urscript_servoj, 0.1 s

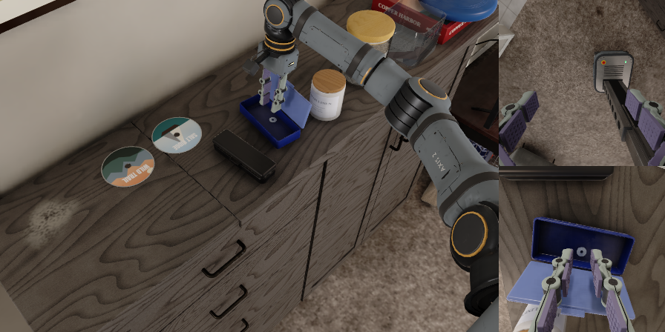R joints 23 81 54 77 -102 99, 378 -701 77, 9 9 -99, 73 -68 1, 24. L joints 2 141 114 139 -74 15, 402 336 206, 0 0 -100, 0 -100 0, 106. Torso joints 847. Camera 395 126 846, 3 -63 -77, -100 -3 -1
servoj([0.4099, 1.4115, 0.9472, 1.3356, -1.7865, 1.7195]) # right
rq_move(198) # right
servoj([0.0421, 2.4681, 1.9890, 2.4346, -1.2877, 0.2666]) # left
rq_move(0) # left
set_torso([0.847])

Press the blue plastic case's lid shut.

servoj([0.4195, 1.4405, 0.9577, 1.3632, -1.7946, 1.7430]) # right
rq_move(208) # right
servoj([0.0425, 2.4671, 1.9894, 2.4339, -1.2879, 0.2671]) # left
